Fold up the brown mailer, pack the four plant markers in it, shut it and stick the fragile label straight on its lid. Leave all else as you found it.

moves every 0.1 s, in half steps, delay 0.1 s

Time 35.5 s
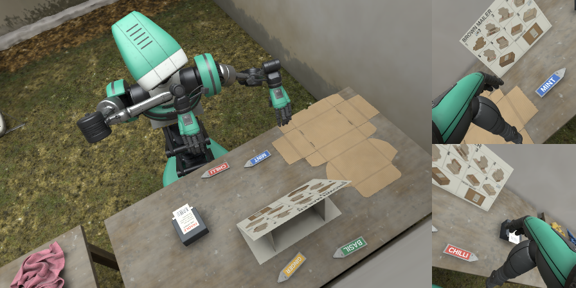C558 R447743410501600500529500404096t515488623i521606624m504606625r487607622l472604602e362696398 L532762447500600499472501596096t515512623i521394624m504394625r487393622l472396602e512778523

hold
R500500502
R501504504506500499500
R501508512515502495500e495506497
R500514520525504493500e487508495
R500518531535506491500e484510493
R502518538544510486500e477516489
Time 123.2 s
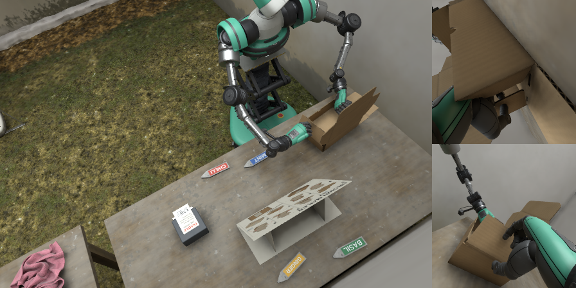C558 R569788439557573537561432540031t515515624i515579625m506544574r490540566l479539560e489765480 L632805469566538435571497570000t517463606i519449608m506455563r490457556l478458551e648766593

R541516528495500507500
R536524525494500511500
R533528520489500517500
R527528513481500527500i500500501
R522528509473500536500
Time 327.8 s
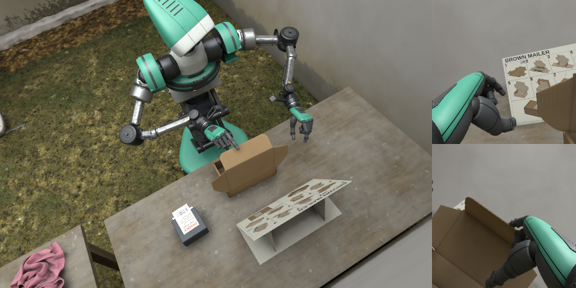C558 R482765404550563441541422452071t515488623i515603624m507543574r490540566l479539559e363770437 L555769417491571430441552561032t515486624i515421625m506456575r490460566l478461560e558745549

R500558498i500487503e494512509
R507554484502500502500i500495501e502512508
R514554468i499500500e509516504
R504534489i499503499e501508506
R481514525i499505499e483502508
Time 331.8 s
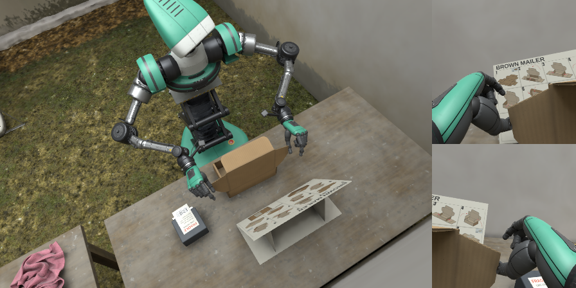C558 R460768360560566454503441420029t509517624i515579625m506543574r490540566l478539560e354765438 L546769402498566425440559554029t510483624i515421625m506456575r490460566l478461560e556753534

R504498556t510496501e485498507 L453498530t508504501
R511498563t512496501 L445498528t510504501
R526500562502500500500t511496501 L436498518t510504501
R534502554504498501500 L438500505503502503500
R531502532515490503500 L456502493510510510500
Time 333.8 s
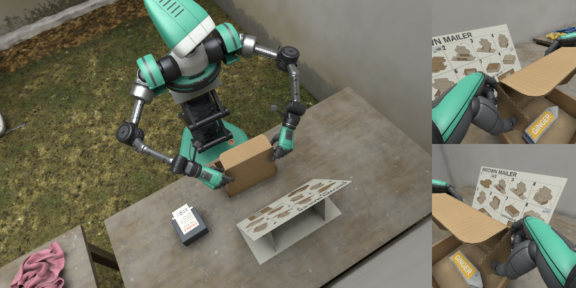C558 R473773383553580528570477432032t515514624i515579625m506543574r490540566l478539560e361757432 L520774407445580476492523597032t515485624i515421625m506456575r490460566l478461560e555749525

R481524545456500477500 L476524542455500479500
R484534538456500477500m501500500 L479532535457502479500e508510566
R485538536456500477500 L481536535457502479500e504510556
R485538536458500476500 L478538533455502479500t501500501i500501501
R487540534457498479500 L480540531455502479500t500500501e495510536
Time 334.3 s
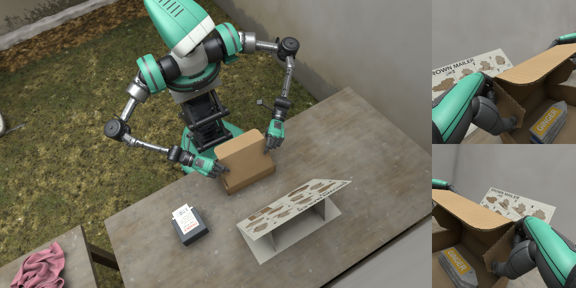C558 R469780392568573497562440449033t516514624i515580625m507543574r490540566l478539560e345761442 L516780415459573446500560580032t517485624i515420625m507456575r490460566l478461560e557752542

R490542529459498480500 L483542526459502480500e497506523
R494530518474500485500i501498500 L487530517473500487500i500502500m499500500e498504511
R500514508491500494500t500501500m499501501 Lt499500500i500503500e498504502
R502504502
Lt500499499i500503499
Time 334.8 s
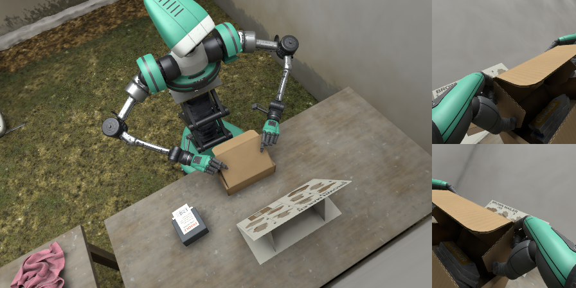C558 R468785395574565483556426462033t516514624i515579625m506544574r490540566l478539560e342762445 L515785419466564431506574567032t515486625i515421626m506457574r490460566l478461560e557753545

Rt500502500
R498498500
R473482498503502505500
R452466494508502510500i499498501e464434504 Lm501500500
R461462500509504514500m500499500e469456507
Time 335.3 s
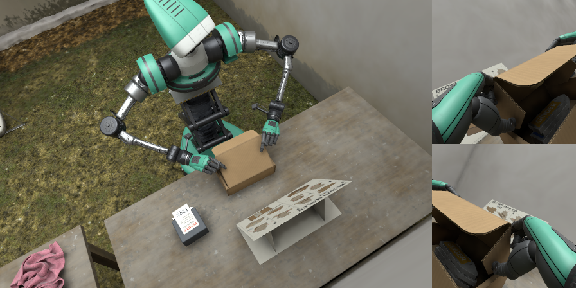C558 R463782395572568484558429460031t515515624i515578625m506544575r490540566l478539560e338756446 L515785419465564431506574567032t515486624i515421625m506457574r490460566l478461560e557753545

R481468498508508517500t501500500i499500500e488504513
R494480499508512519500t500499500e501532512 Lt501498500
R495478495506512517500i500501499e505518503
R500472500507512521500e513508493
R507466503511514530500 Lm500499501
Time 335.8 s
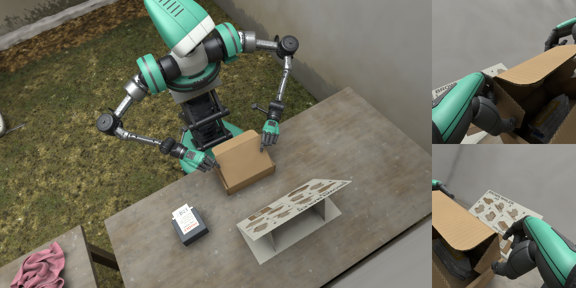C558 R460776395559579484564442450031t515515624i515579625m506543575r490540566l478539560e338758447 L514785419465564432506574567032t515486624i515420625m507457574r490460566l478461560e557753545

R511460504513520540500 Li501504500
R516456507514522544500 Lm499499501
R518456508514524544500
R521460514513524542500 Lm499500500
R532468526510526539500
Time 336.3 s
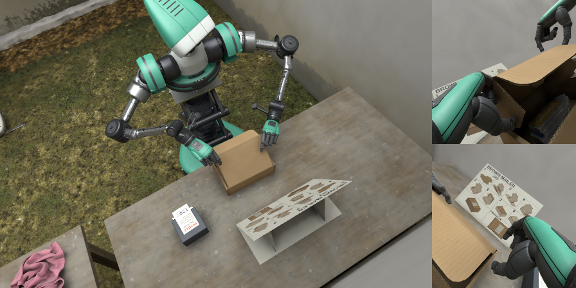C558 R463766397526596488568473432032t515515624i515579625m506543575r490540566l478539560e355758435 L515785419465564432506574567032t515485624i515420625m506456575r490460566l478461560e557753545

R551480548504526530500 Li500505500
R568498567496522517500 Lm500501500
R576516580488518503500e593508484
R567522574486512493500e569514496 Lm501501500
R538516543 Li500505500
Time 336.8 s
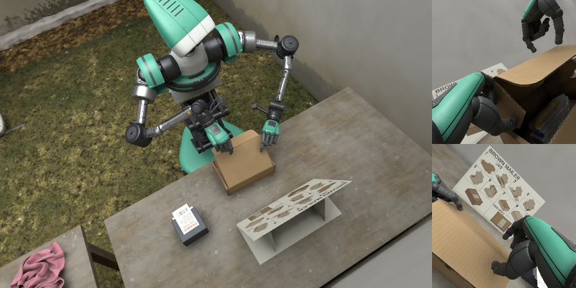C558 R479767412513597481557477421032t515515624i515579625m506543575r490540566l478539560e380758428 L514785419465564432506574567032t515486624i515421625m506457574r490460566l478461560e557753545

R511504514
R500502500500500500500
Lt501498501m500499500
R500500500
R500508498
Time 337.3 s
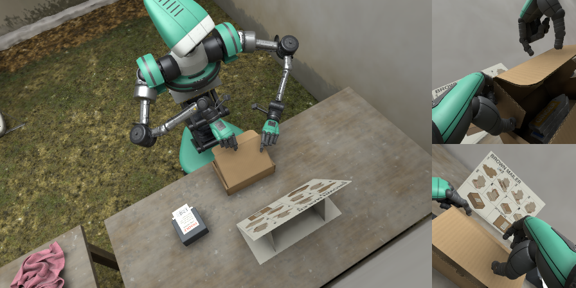C558 R480767414514597480556476421032t515515624i515579625m506543575r490540566l478539560e381758428 L514785419465564432506574567032t515486625i515421626m507456574r490460566l478461560e557753545

R503530493500498500500 Lt501498500
R506546489 Li501505500
R510542481
R510530479
R507516486 Li500503500e497512503
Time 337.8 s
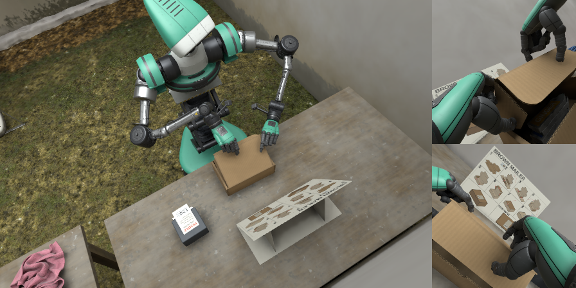C558 R482775411514597480557476421033t515514624i515579625m506543575r490540566l478539560e380761429 L514785419465564432506574567032t515486625i515423626m507456574r490460566l478461560e557753545

R503506493 Lt501497499i500502500e493524506
Li500501500e493524508
R500502498 L502500500e495518505
R497516503t499502500 L511500512i500500499e499498516
R495536507 L521502530498500498500
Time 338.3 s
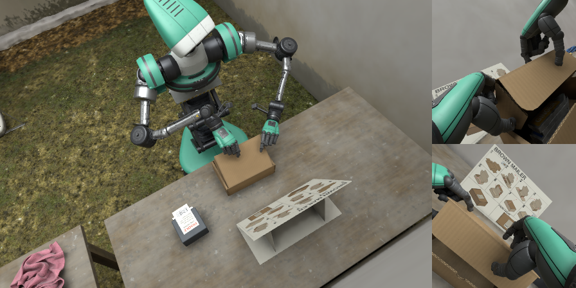C558 R482777410514597480557476421033t515513624i515579625m506543575r490540566l478539560e380762429 L515785419465564432506574567031t515485624i515423626m507456574r490460566l478461560e556757547

R492550512t499503500 L530498547499498496500
R493552514t500503500 L534494552507496494500i500499500
R493540514 L535488550521492491500t500501500
R492530512t500504500i501497501m500500499 L532480546532490487500e497468552
R494522509505500505500t500509499i501493500m500500498r500500498l501500498 L528476545542490485500i500499500e495470544
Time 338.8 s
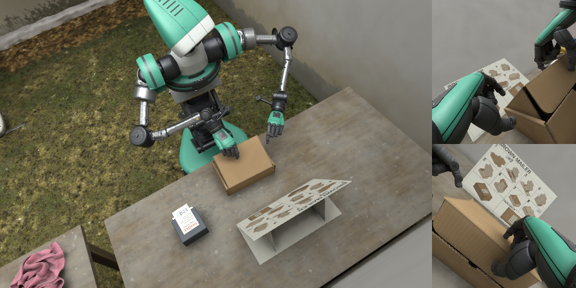C558 R481786414514597480556475421035t515513625i514581625m506543575r490540566l478539560e377766432 L524783432473574438508566575030t516484624i515422625m507456574r490460566l478461560e557747559

R494516509512500510500i501491500m500500497r500500497l501500497 L528474543546488484500
R493518516519500512500t500507499m501500497r500500497 L527474541546488486500t500501500
R489526525522500516500t500506499i501491499m501500497r500500497l500500498e511496496 L527472541544488486500
R491530522522500518500t500506500i501491499m500500497r500500497l500500498 L526474544546488486500
R494528511520500516500t500494501i500503500m500500503r500500502l500500502 L528476543546488486500
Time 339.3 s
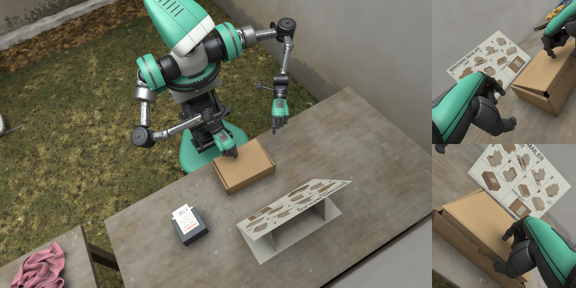C558 R478792418504600494558493419022t515522623i515574625m507543570r490540562l479539556e379766431 L531778444490595470505531595032t515485624i515421625m507456574r490460566l478461560e557740564

R499526504512500510500i500506501r500501503l500500502 L527476541547488488500
R498526502i500508501 L527478541547488488500
R500518500r500500502l500500502 L518482529535492491500
Ri500507501 L509492512
R500518498i500507501
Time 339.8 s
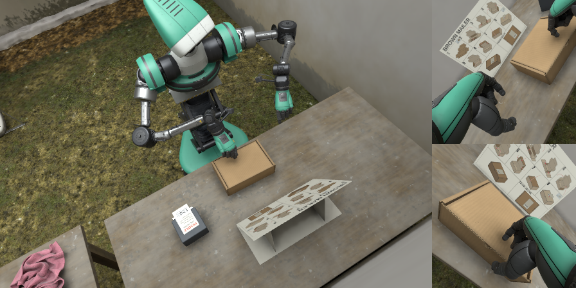C558 R478795419501600498558498419030t515515625i515576625m507543574r490540566l479539559e380767432 L537774454500600499499501600032t515485624i515421625m507456574r490460566l478461560e558741559

Ri500508501
Ri500509501
hold
Ri500510501 L501502496
L503504493
Ri500510501
Ri500511500
